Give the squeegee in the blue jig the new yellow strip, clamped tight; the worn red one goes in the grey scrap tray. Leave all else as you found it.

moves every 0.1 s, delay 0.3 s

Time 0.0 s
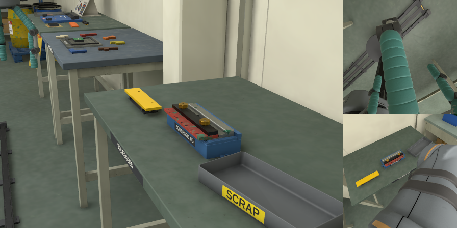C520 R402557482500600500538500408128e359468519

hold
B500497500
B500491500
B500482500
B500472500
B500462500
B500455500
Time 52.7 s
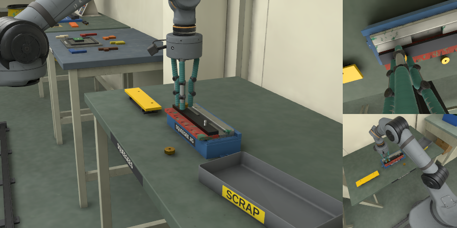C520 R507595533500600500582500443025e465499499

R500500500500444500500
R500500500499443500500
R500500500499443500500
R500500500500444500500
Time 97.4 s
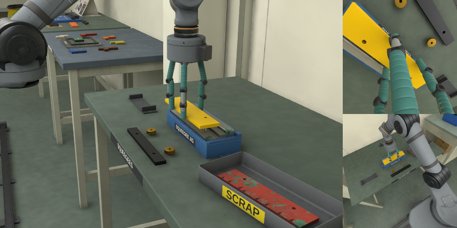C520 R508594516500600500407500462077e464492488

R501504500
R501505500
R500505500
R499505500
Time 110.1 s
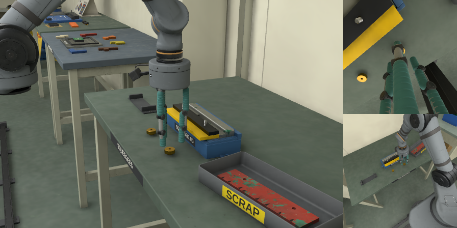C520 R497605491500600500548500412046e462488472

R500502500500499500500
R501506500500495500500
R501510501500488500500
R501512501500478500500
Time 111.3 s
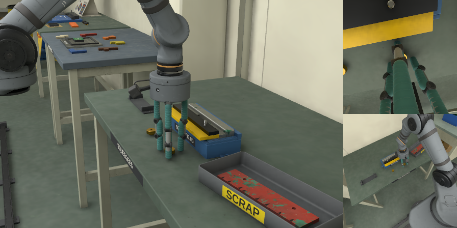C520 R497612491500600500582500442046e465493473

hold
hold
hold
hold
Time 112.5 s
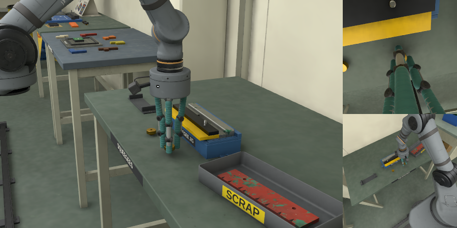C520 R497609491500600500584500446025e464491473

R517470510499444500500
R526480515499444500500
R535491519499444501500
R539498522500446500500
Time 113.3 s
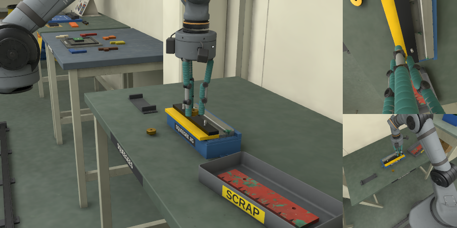C520 R514589501499600500558501582025e466491474

hold
hold
R500500500
R501501499
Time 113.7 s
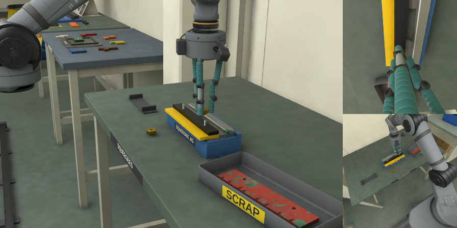C520 R519589503500600500540500592025e470496477

R502501497
R502501496
R502501496
R502502496
R502502496
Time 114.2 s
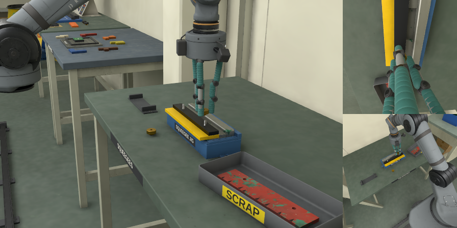C520 R519589503500600500540500592025e470496477

R501503498
R500505499
R500506500
R500505501
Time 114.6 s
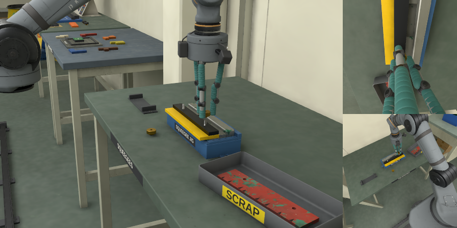C520 R520590501500600500540500592025e471496476

R500505501
R500505500
R500505500
R500505500
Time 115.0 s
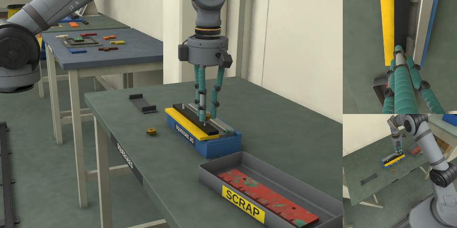C520 R520592501500600500540500592025e471497476

hold
R500501500
hold
hold
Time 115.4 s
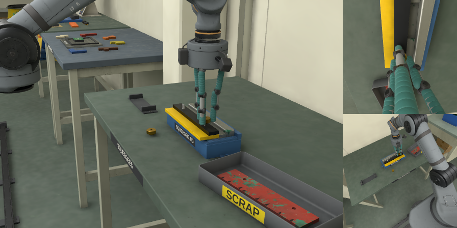C520 R520594501500600500540500592025e472498476

R500501500500508500500
R500501500500518500500
R500501500500534500500
R500501500500548500500e500502499
R500501500500555500500
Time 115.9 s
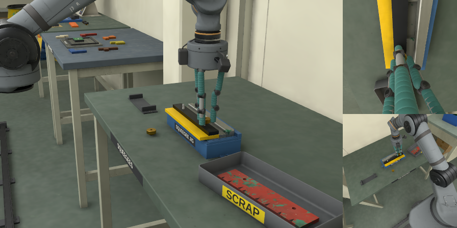C520 R520594501500600500544500590025e472498476

R500501500500554500500
R500501500500541500500
R499501500500527500500
R499501500500520500500
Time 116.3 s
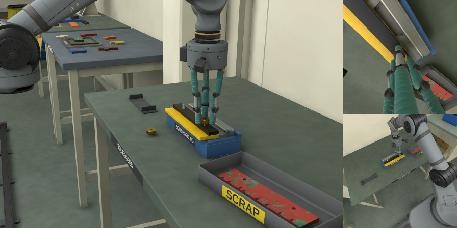C520 R520595501500600500593500537025e472498476

R499501500500519500500
R499501500500518500500
R499501500500521500500
R499501500500534500500
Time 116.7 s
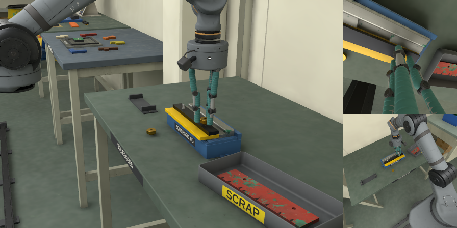C520 R520595501500600500600500497025e472498477

R499501500500548500500
R499501500500555500500
R499501500500553500500
R499501501500541500500
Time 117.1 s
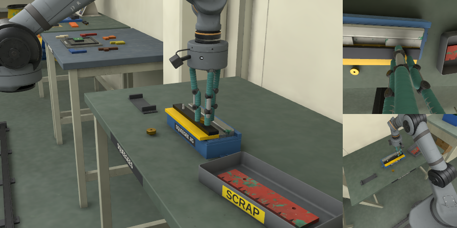C520 R521595501500600500589500455025e472498477

R499501501500527500500
R499501501500520500500
R499501501500519500500
R499501501500519500500
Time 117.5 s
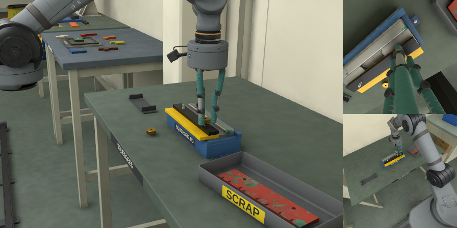C520 R521595500500600500541500409025e472497478

R499501501500521500500
R499501501500533500500
R499501501500547500500
R499501501500555500500
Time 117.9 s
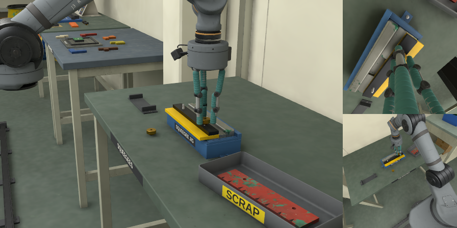C520 R520595500500600500514500401025e472497479

R499501501500554500500
R499501501500541500500e500500499
R499501501500527500500
R499501501500520500500
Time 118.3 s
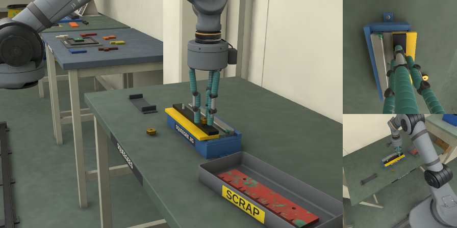C520 R520595500500600500447500415025e472496480

R499501501500519500500
R500501501500519500500
R500501501500521500500
R500501501500534500500
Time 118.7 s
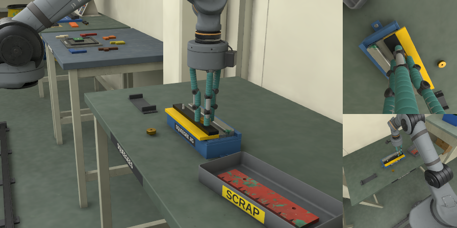C520 R520595500500600500420500440025e472496480

R500501501500548500500
R500501501500554500500
R500501501500556500500
R500501501500557500500
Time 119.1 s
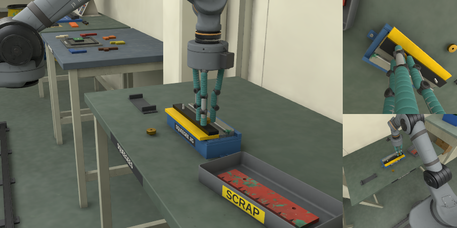C520 R520595500500600500401500483025e472496480

R500501501500557500500
R500501501500556500500
R500501501500552500500
R500501501500533500500
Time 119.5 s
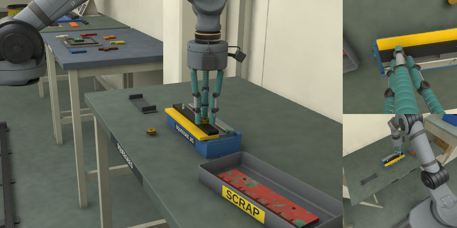C520 R520595501500600500421500562025e471495482

R500501500500512500500
hold
hold
R500501500500492500510
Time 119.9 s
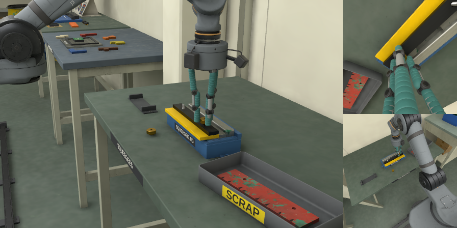C520 R520595501500600500470500595025e471495484

R500501500500482500508
R500501500500467500500
R500500500500454500500
R501499500500448500500
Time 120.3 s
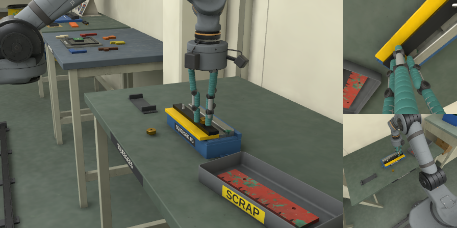C520 R520595501500600500463500593028e471495484

R501499500500447500500
R500500500500447500500
R500500500500447500500
R500500500500447500500
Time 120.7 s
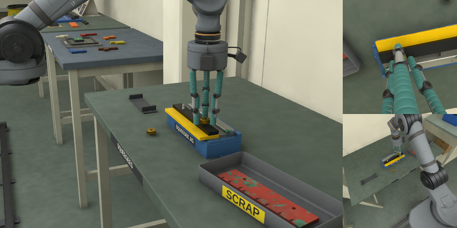C520 R520595501500600500419500558033e471495483

R500500500500448500500
R500500500501447500500e501502493
R500500500501447500500
R500500499500447500500
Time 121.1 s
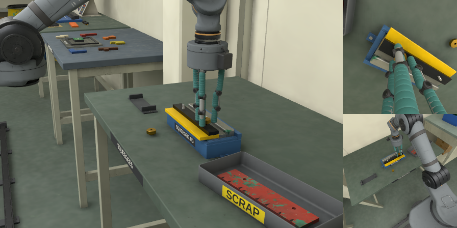C520 R520595501500600500403500474033e471495482

R500500500500448500500
R500500501500448500500
R501500500500447500500
R501500500500447500500
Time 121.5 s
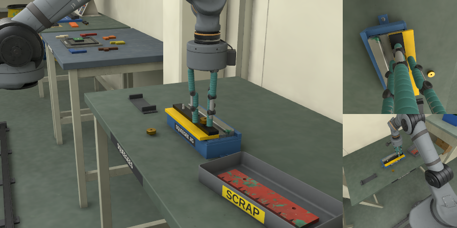C520 R520595501500600500450500413033e471496480

R500500500500447501500
R499500500500447501500
R500500500500447500500
R500500500500447500500
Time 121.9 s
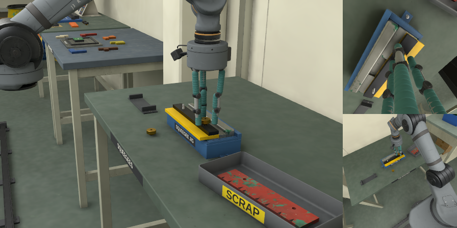C520 R520595501501600500516500401033e472496479

R500500500500448500500
R500500499500447500500
R500500500500447500500
R500500500500447500500
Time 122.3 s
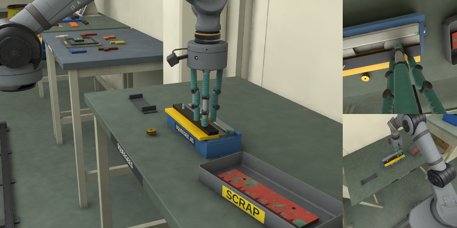C520 R520595501500600500581500442033e472497478

R500500500500447500500
R500500500500448500500
R500500500500447500500
R500500500499447500500
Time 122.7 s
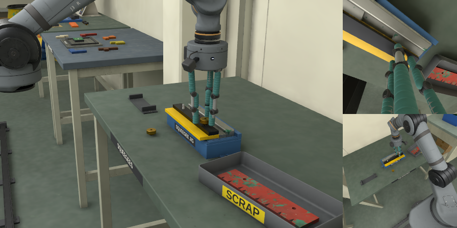C520 R520595501500600500597500526033e472498477

R500500500500451500500
R500500500500469500500
hold
R500500500500498500500
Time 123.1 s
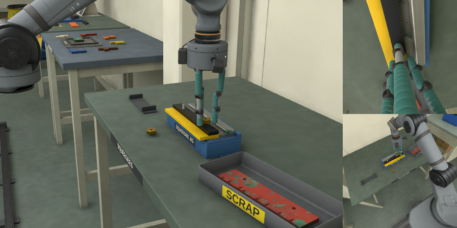C520 R520595501500600500551500586033e472498477

hold
hold
R501500500500508500483
R500500500500519500500
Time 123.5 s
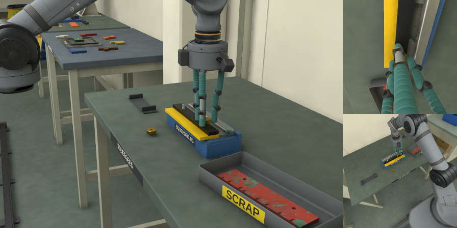C520 R520595501500600500534500594033e472498476

R500500501500534500500e499501498
R500500500500548500500
R500500500500555500500
R500500500500556500500
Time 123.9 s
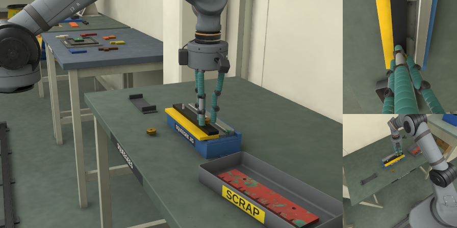C520 R520595501500600500551500586026e472498477

R500500500500557500500
R499500500500554500500
R499500500500541500500
R499500500500527500500
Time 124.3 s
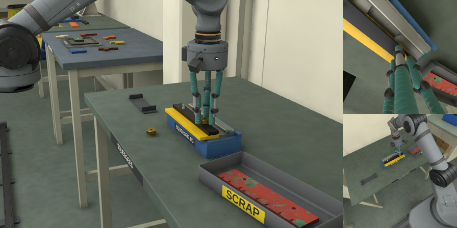C520 R520595501500600500597500523025e472498477

R499500500500520500500
R499500500500518500500
R499500500500518500500
R499500500500521500500
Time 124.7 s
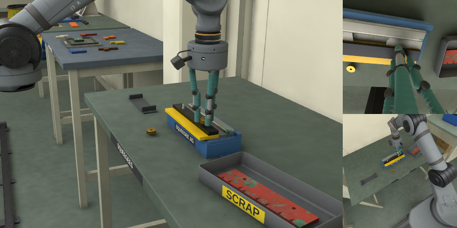C520 R520595501500600500595500469025e472498477

R499500500500534500500
R499500501500548500500
R499500501500555500500
R499500501500554500500
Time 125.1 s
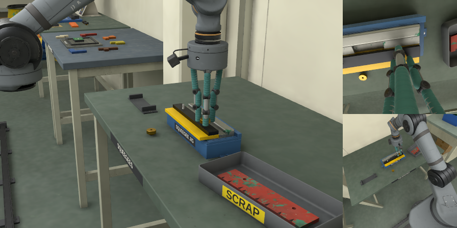C520 R520595501500600500580500441025e472497478

R499500501500541500500
R500500501500527500500
R500500501500520500500
R500500501500519500500
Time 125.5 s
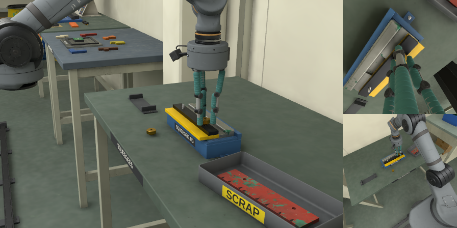C520 R520595500500600500517500401025e472496479

R500500501500519500500e500501498
R500500501500521500500
R500500501500533500500
R500500501500547500500
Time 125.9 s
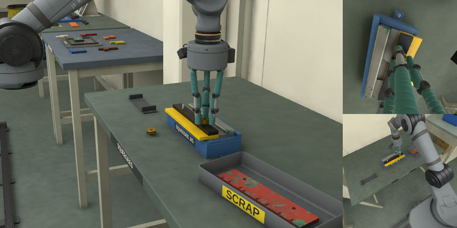C520 R520595500500600500485500401025e472496479

R500500501500555500500
R500500501500556500500
R500500501500556500500
R500500501500556500500
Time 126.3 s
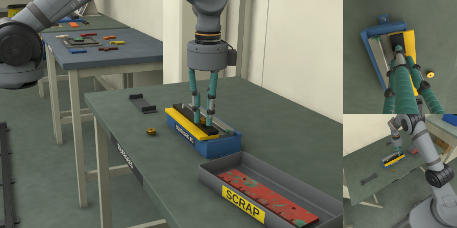C520 R520595500500600500443500418025e472496479

R500500501500557500500
R500500501500557500500
R500500501500556500500
R500500501500554500500
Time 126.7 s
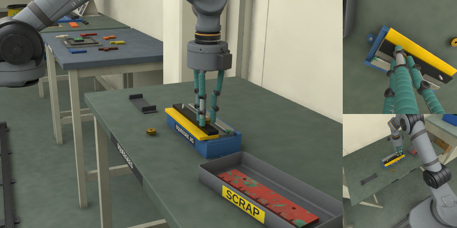C520 R520595500500600500401500486025e472495481

R500500501500541500500
R500500501500527500500
R500500501500520500500
R500500500500518500500
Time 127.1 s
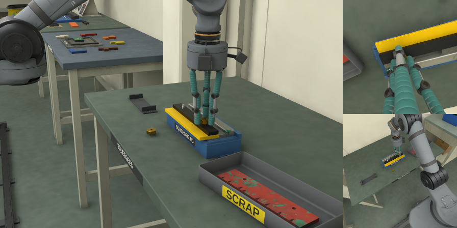C520 R520595501500600500428500570025e471495483

R500500500500518500500
R500500500500517500500
R500500500500511500500
hold
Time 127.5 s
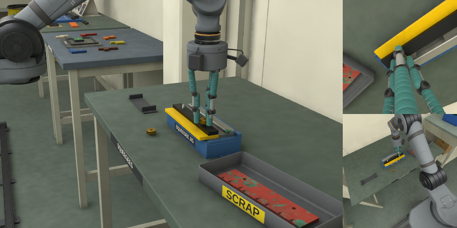C520 R520595501500600500453500588025e471495483

hold
R500500500500492500510
R500500500500482500508
R500500500500467500500
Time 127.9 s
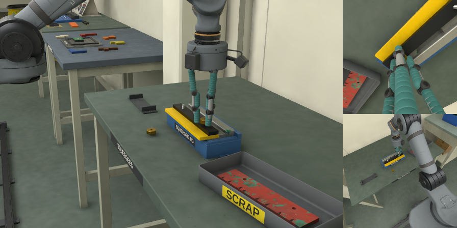C520 R520595501500600500465500594025e471495484

R500500500500455500500e502501493
R501500500500449500500
R501500499500448500500
R500500500500448500500
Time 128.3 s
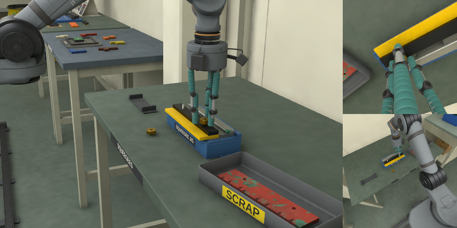C520 R520595501500600500434500575033e471495483

R499500501500448500500
R500500500500448500500
R500500499500448500500
R500500500500448501500
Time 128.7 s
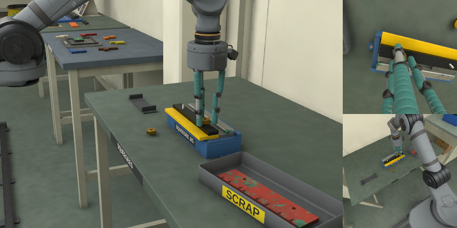C520 R520595501500600500400500508033e471495481

R500500501500448501500
R500500500500448500500
R500500500501448500500
R500500500500448500500
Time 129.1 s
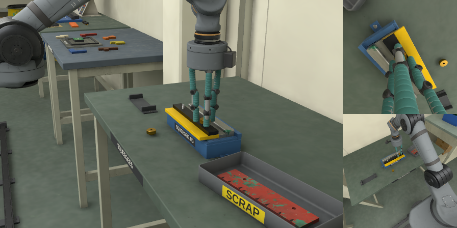C520 R520595501500600499423499436033e472496480

R501500500500448500500
R500500500500448500500
R500500499500448501500
R500500500500447501500
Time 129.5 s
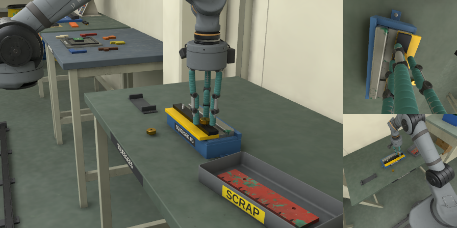C520 R520595501500600500490500400033e472496479

R500500500500448500500
R500500501500448500500
R500500500500448500500
R500500500500448500500
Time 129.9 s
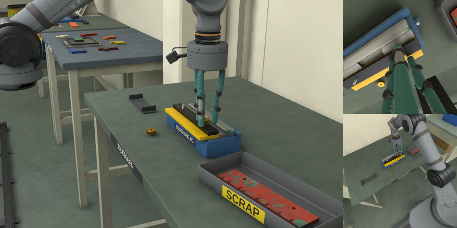C520 R520595501500600500563500422033e472497478

R500500500500448500500
R500500500500448500500e500505496
R500500500500448500500
R500500499500448500500
